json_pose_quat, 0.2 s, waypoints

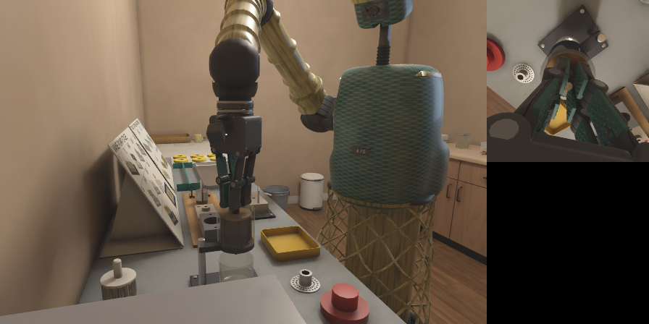R 837 -1 187, 0 0 -100, 0 -100 0, 8. Base. Camera 1239 356 365, -75 -63 -21, -64 77 0
{"arm": {"position": [0.837, -0.001, 0.187], "rotation": [0.002, 1.000, -0.002, 0.000], "gripper": 0.008}, "base": [0.000, 0.000, 0.000]}

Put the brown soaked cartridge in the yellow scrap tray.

{"arm": {"position": [0.837, -0.001, 0.222], "rotation": [0.000, 1.000, 0.003, -0.001], "gripper": 0.000}}
